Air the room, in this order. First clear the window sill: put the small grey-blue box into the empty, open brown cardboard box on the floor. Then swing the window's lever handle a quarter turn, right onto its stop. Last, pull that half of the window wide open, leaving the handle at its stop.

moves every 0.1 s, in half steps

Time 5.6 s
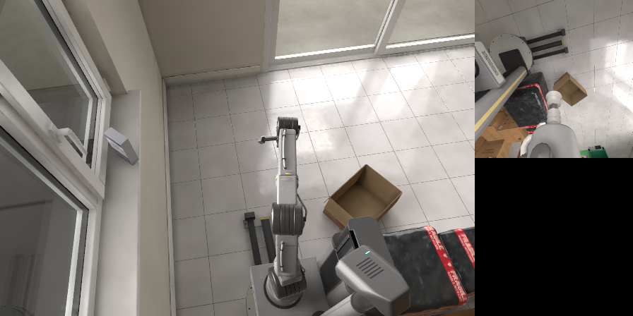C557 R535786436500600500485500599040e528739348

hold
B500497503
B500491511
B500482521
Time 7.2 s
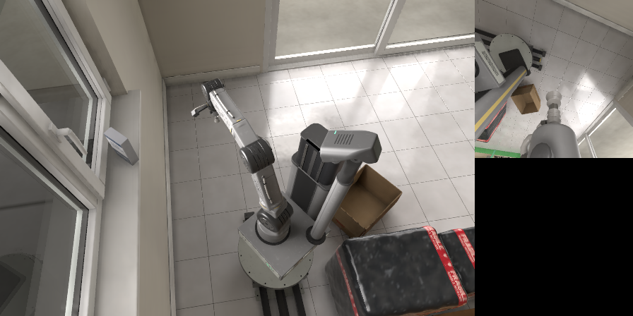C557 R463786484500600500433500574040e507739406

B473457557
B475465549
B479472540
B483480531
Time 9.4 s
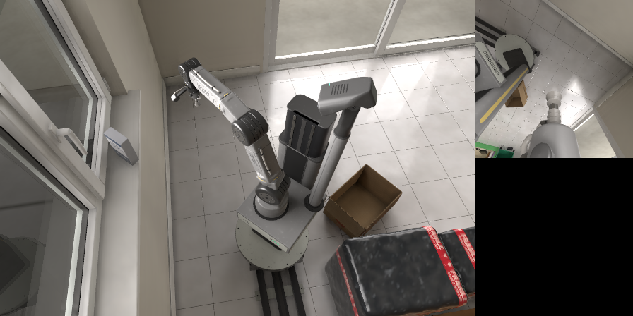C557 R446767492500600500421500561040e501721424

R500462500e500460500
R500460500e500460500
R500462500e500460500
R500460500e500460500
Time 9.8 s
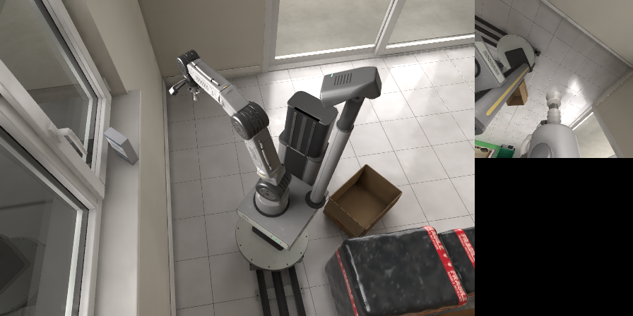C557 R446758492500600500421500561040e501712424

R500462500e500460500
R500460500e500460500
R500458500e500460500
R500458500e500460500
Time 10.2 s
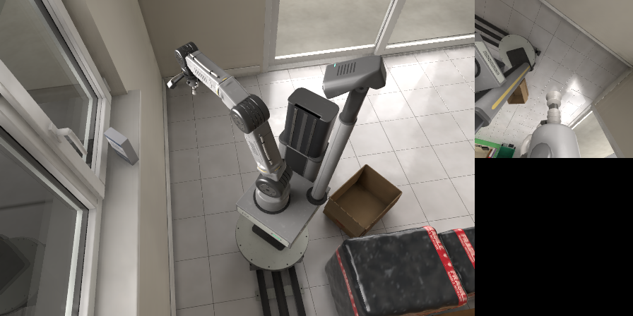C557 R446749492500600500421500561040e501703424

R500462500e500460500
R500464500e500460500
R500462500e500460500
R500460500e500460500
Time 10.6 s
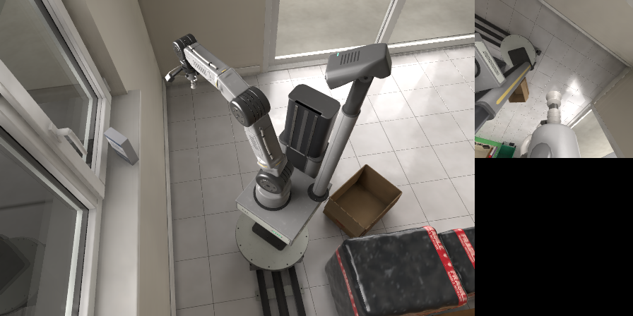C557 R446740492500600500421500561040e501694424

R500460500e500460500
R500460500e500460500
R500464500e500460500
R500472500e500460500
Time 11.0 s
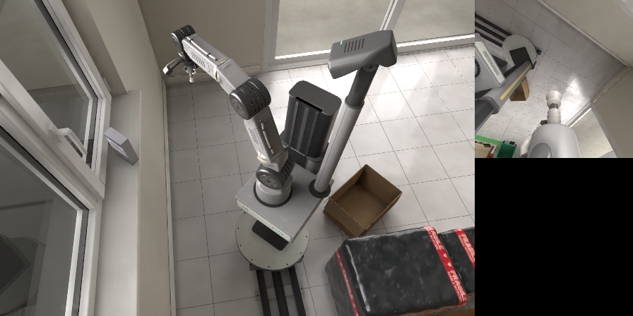C557 R446732492500600500421500561040e501685424

R500482500e500472500
hold
hold
hold
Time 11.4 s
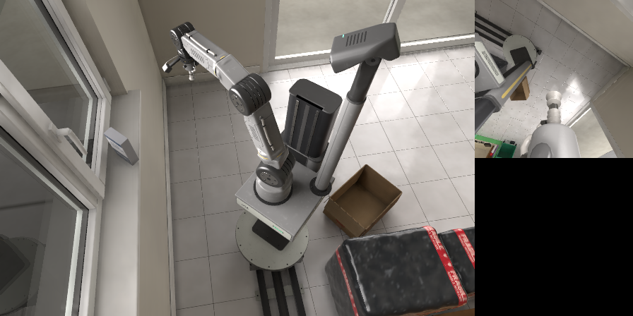C557 R446730492500600500421500561040e501682424

hold
hold
R478490493500502502500
R453484485499504502500
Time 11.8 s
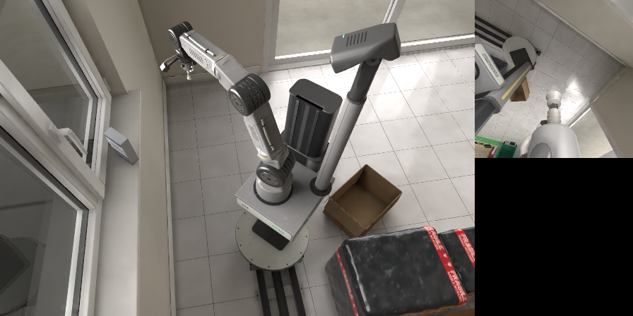C557 R443728491499600500422499562040e501682424

R429486472499506502500
R415490463499508504500
R409498454499506504500
R410506450499506504500
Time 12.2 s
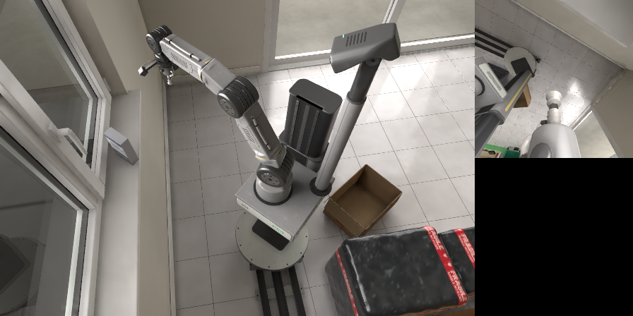C557 R424727482497600499425498566040e492685425

R412510449499506504500
R413512447499506504500
R415518447500506502500
R417520446500506502500
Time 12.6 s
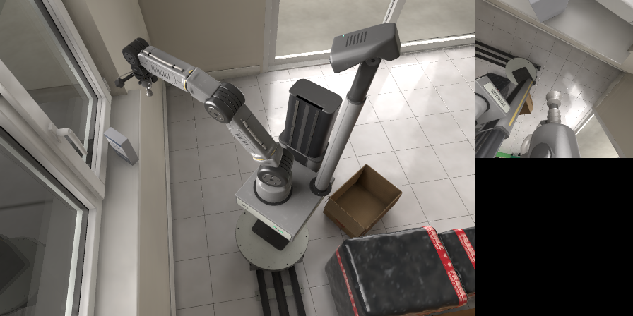C557 R405730470495600499428497570040e482691424

R417524446499506504500
R417526446499504504500
R419530446499504504500
R421534447499506504500
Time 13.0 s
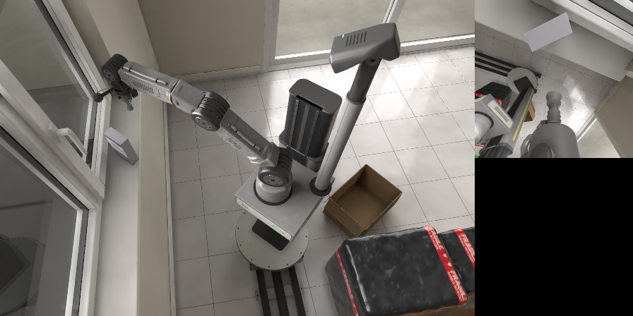C557 R386736458492600499431495572040e470699423

R423540447499508504500
R426544448499506504500
R438546457
R453544468
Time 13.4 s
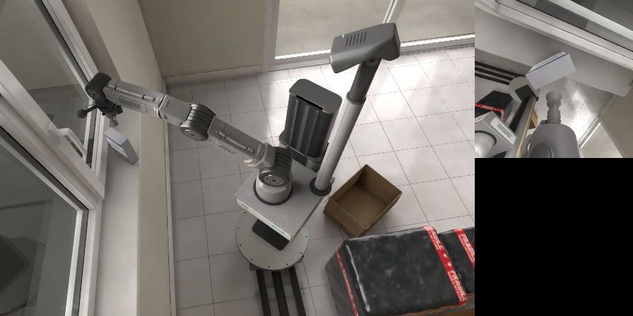C557 R371746448490600499434495575040e459711422

R470540478
R485534489
R495518497
hold
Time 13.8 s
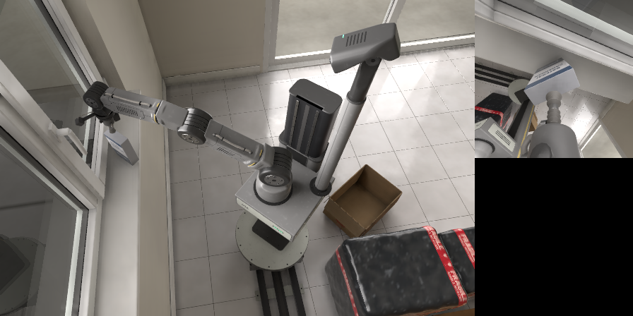C557 R368752446490599499434494575040e456715421

hold
hold
R501516498500500500460
R505530497
R505528497
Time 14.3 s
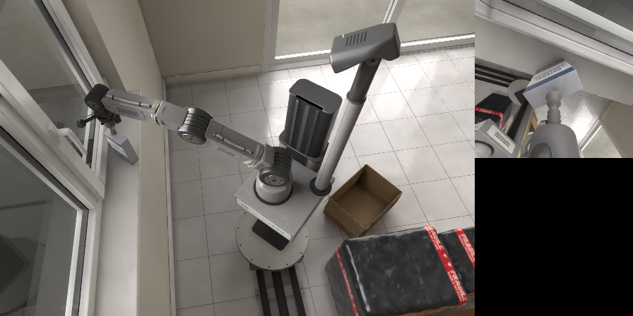C557 R369755445490599499434494575040e457713420

R502522500
R500518500
R500514500
R502508500
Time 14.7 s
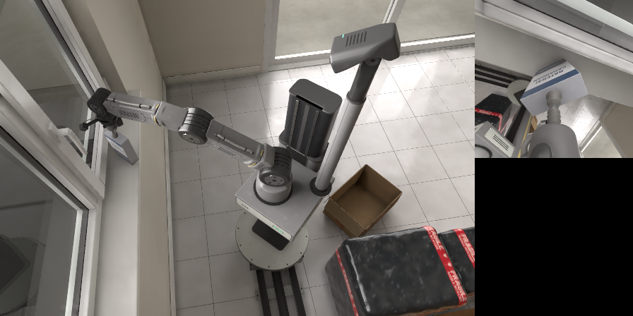C557 R369759445490599499434494575000e457713419

hold
R500506500
hold
R500504500
R502494501
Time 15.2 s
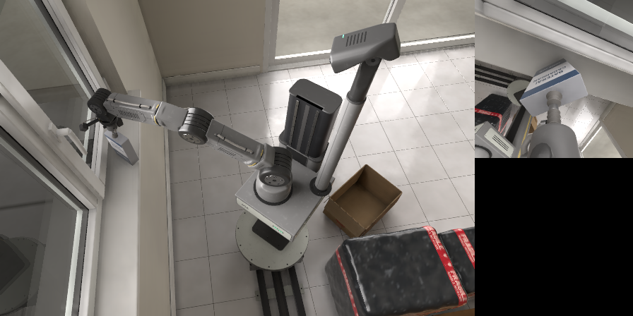C557 R369759445490599499434494575000e457713419

R505482503
R511464510500498502500
R520456516500496502500
R540458527500488500500
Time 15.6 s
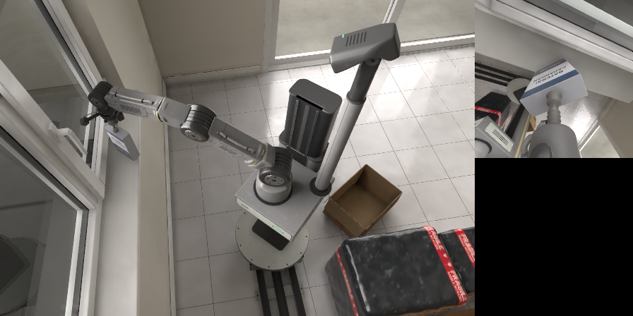C557 R373752448490599499432494573000e459710420

R558466537500480500500
R574484544500476500500
R584506548500474500500
R583530544500476500500
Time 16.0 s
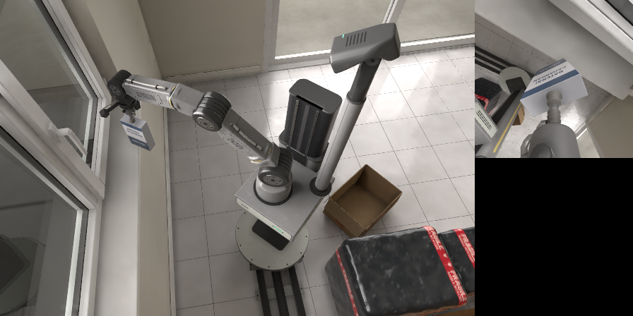C557 R389751458490599497419494559000e472697422

R580548540500478500500
R570562534500480498500
R561574532500482498500
R550582529500482500500
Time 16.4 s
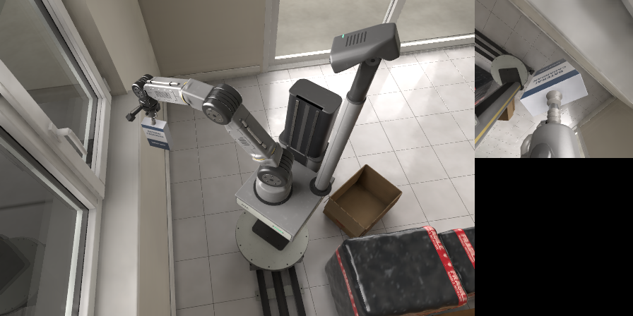C557 R404767465491599495411494546000e480692424

R542586529500484500500
R534592529500486500500
R526594529500488500500
R518594531500488500500
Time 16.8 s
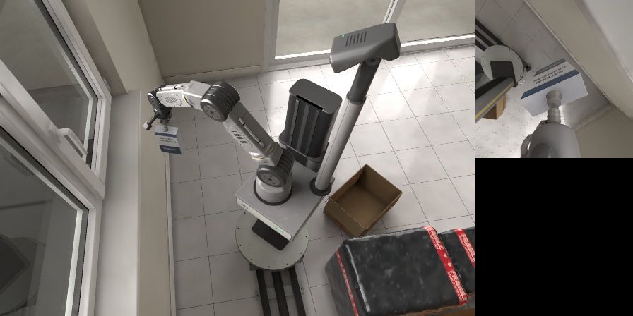C557 R411788472491599494407494536000e478695429

R512594534500488500500
R507594537500490500500
R501594539500490500500
R497592540500490500500
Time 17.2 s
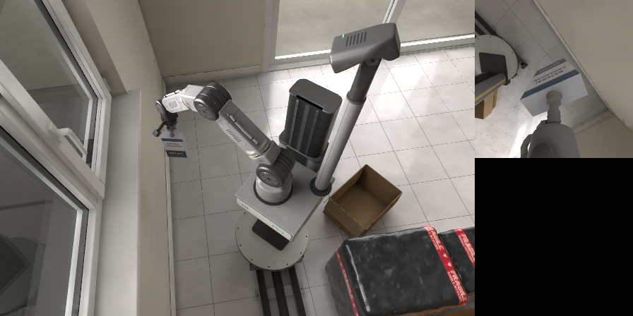C557 R412809480492599493404494528000e471705439

R495588540500490500500
R492574537500492500500
R493556531
R496530517500498502500
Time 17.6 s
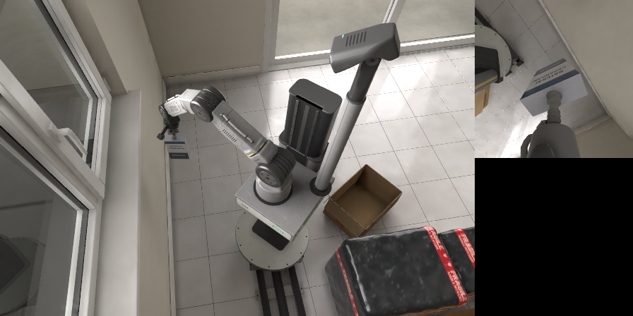C557 R411824487493599493403495523000e465718447

hold
hold
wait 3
B500500499
B500500495
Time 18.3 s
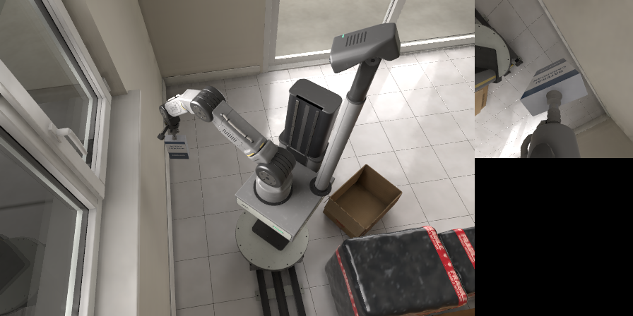C557 R411825488492599493403494523000e465719448

B500500491
B500500486
B500500481
B500500476
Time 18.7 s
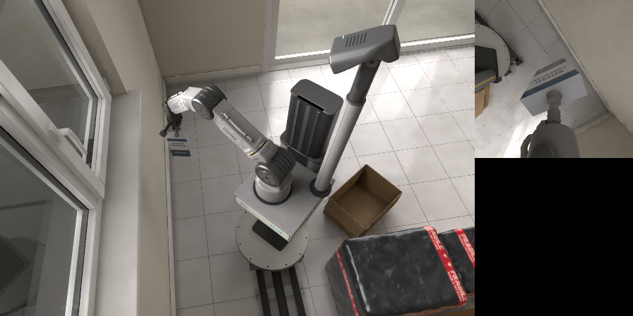C557 R414825493492599493404494527000e466719451

B500500471
B500500466
B500500462
B500500458
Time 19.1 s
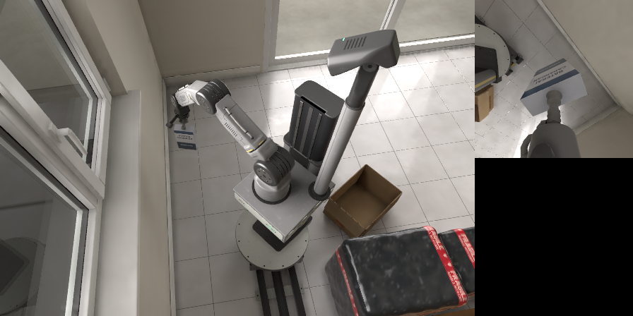C557 R422825505491599494407494537000e470719458

B500500454
B500500450
B500500446
B500499442
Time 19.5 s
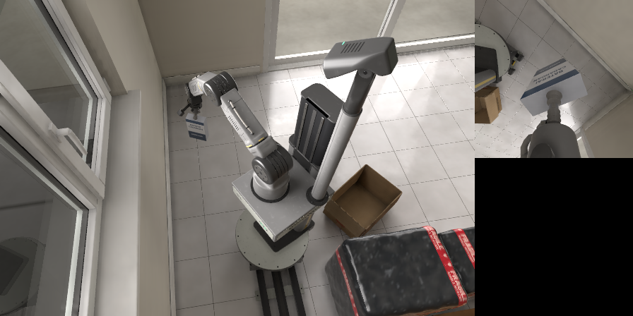C557 R436825521490599495414494551000e477719467

B500499438
B499500435
B499500433
B500499430
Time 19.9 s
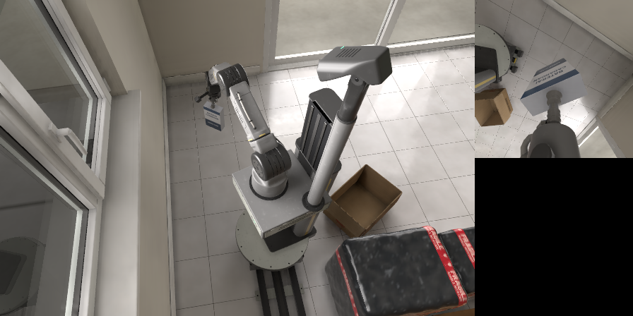C557 R459825539489599497426494567000e488719478

B500499427
B500500424
B500500422
B500499421
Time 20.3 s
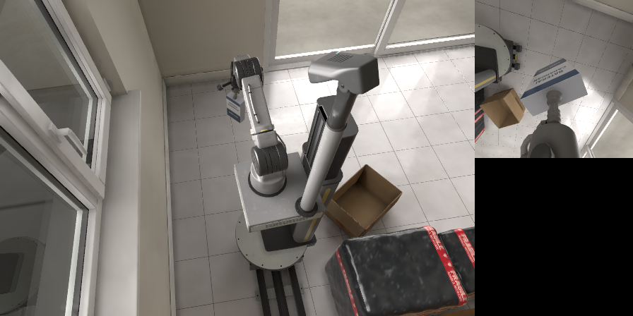C557 R489825553489599500443494582000e502719487

B500499419
B500499418
B500499417
B500499416
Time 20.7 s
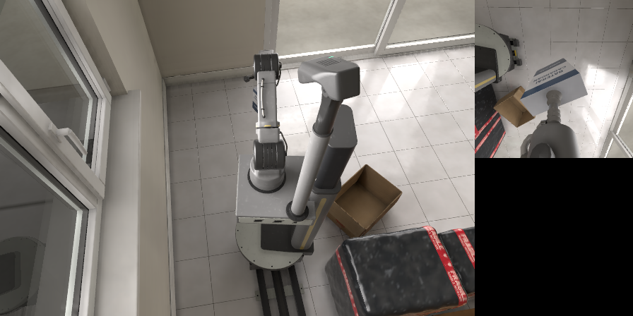C557 R524825561489599503466494594000e521719493

B500499415
B500499416
B501500416
B501500416
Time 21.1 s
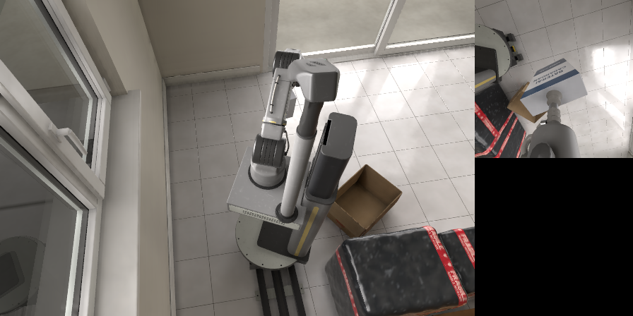C557 R561825559490599505492494599000e540719495

B500499417
B500499418
B501499419
B501499420
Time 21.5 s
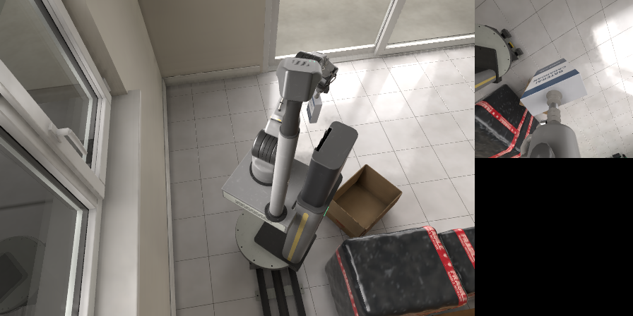C557 R595825548492599508517494598000e559719491

B500499423
B500500425
B501500427
B501500429
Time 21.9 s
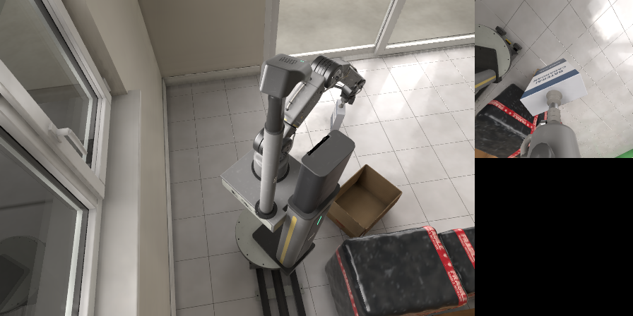C557 R623825530494599509540494592000e574719483

B500500432
B500499436
B500500439
B501500442
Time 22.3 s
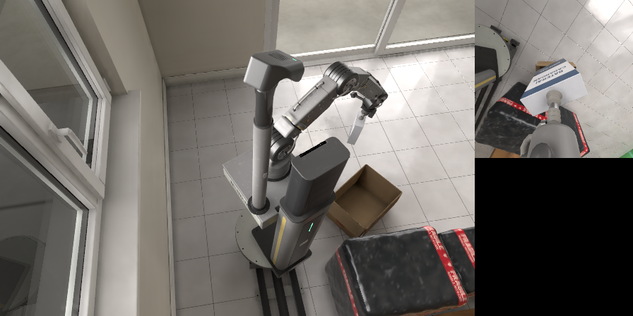C557 R643825510496599510557494582000e586719474

B500500446
B500500450
B500500454
B501500458
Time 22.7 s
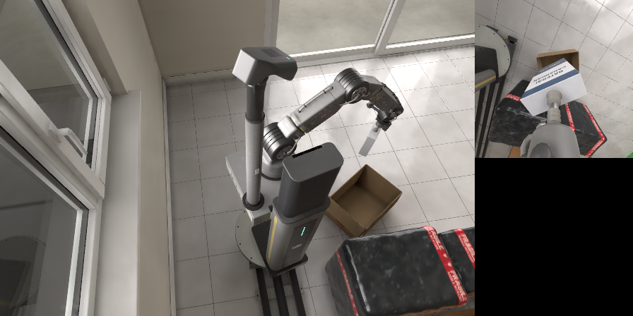C557 R656825491498599511570494572000e594719465

B501500463
B500500467
B500500472
B500500476
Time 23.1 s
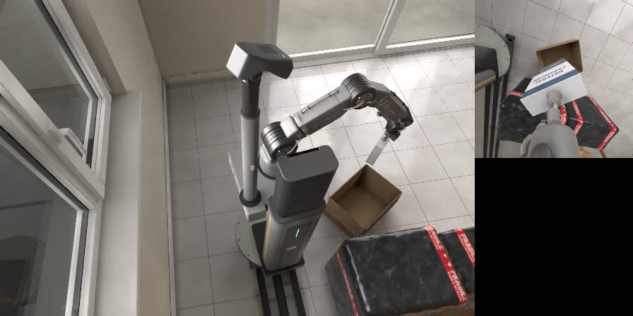C557 R663825478499599511577494564000e598719459

B500500481
B500500486
B500500491
B500500496
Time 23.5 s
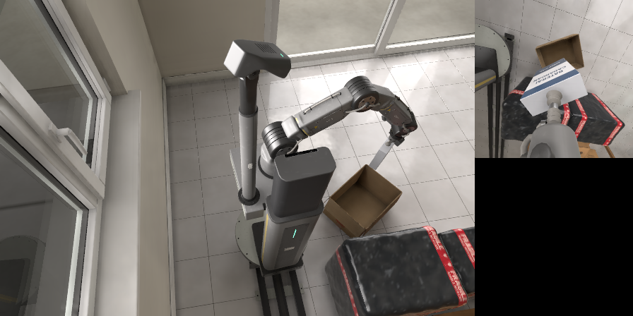C557 R665825473499599511580494560000e600719456

hold
hold
hold
R500502500
R500510500e500510500
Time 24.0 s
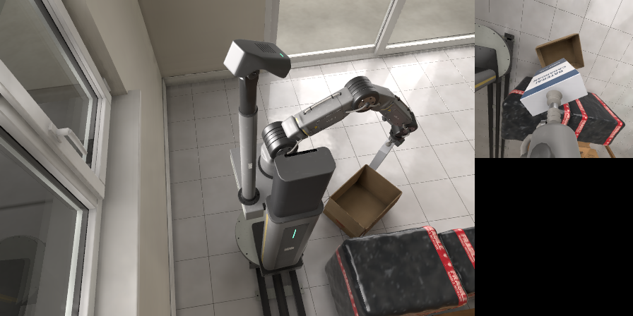C557 R665825472499599511580494560000e600719456

R500516500e498518500
R500522500e498524499
R500528500e500528498
R500534500e500534500
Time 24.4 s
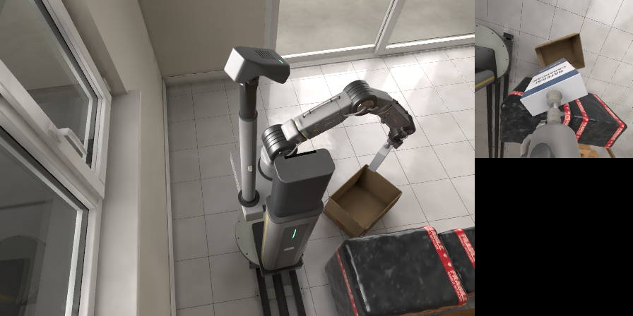C557 R665830472499599511580494560000e600724456

R500540500e500538500
R500544500e502542500
R500544500e502542500
R500540500e500540500
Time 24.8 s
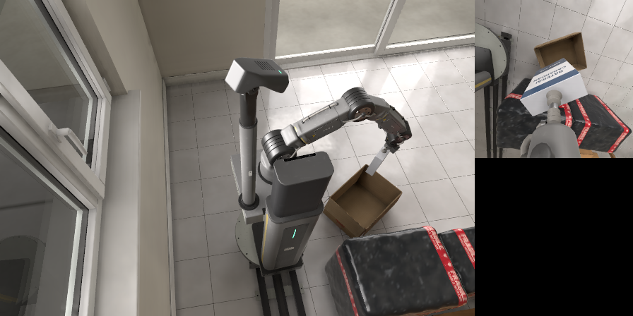C557 R665840472499599511580494560000e600734456

R500538500e500538500
R500534500e500536498
R500538500e500538498
R500536498e498538500
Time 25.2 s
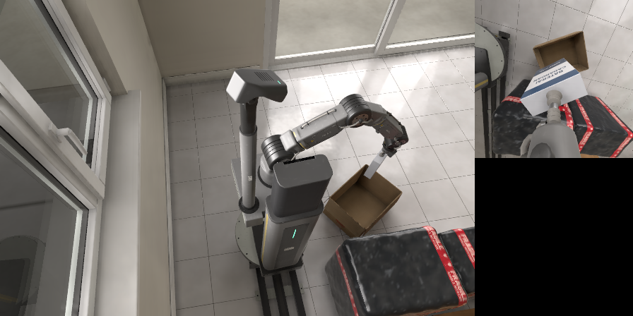C557 R665849472500599511580494560000e600742456

R500538500e498538500
R500538500e500540500
R500542500e500540498
R500538500e500538498
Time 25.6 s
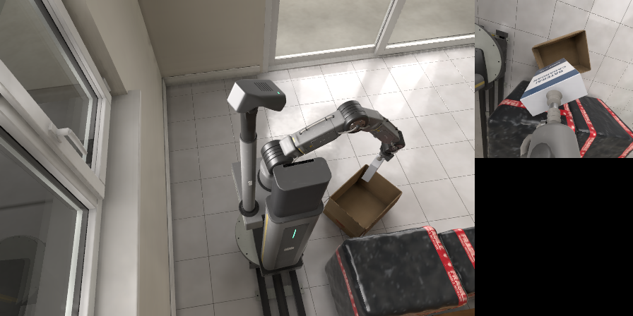C557 R665858472500599511580494560000e600752456

R500536500e500536500
R500532500e498534500
R500536500e498538500
R500542500e500542498
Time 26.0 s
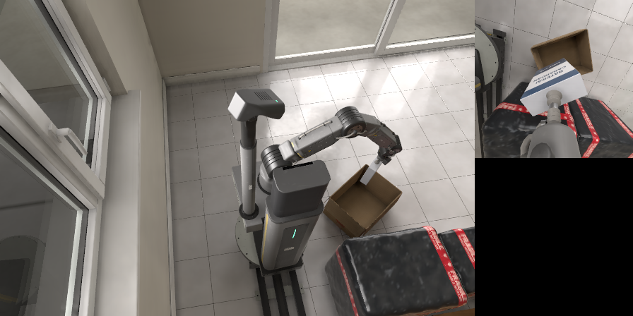C557 R665867472500599511580494560000e600760456

R500542500e500540498
R500536498e500538500
R500536500e498536500
R500536500e500538500
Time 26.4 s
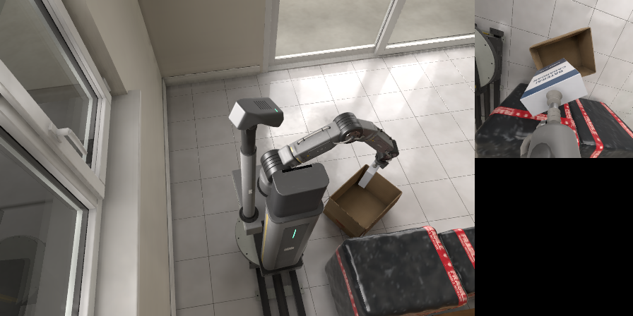C557 R665876472499599511580494560000e600769456

R500536500e500538498
R500540500e500540498
R500540500e500540500
R500536500e498536500
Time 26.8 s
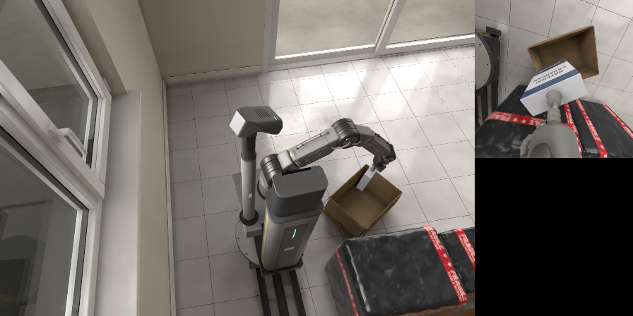C557 R665885472499599511580494560000e601778456

R498534500e498536499
R498542500e500540498
R500540500e500540500
R502538500e500538500
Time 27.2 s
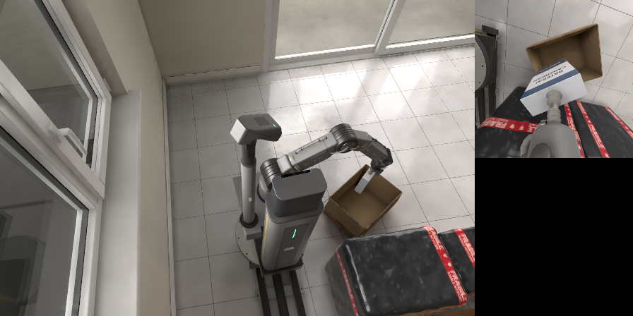C557 R665894472499599511580494560000e600787456

R500534500e500536500
R500536500e500536498
R500536500e500536498
R500536500e498536500
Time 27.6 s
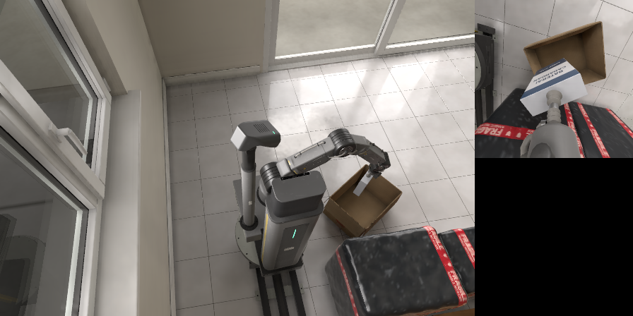C557 R665902472499599511580494560000e601795456

R500534500e498536500
R500536500e498538500
R500540498e500540498
R500540500e500540498
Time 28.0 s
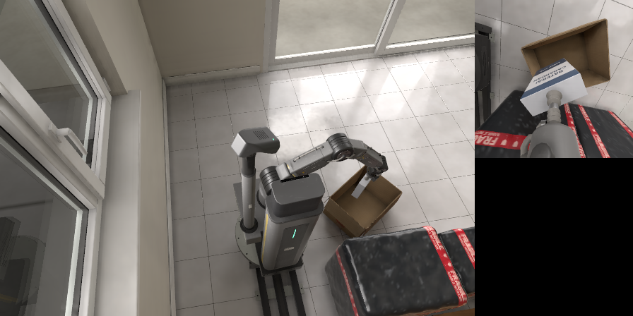C557 R665911472500599511580494560000e600804456

R500538500e500540500
R500534500e498536500
R500530500e496532499
R500522500e496528499
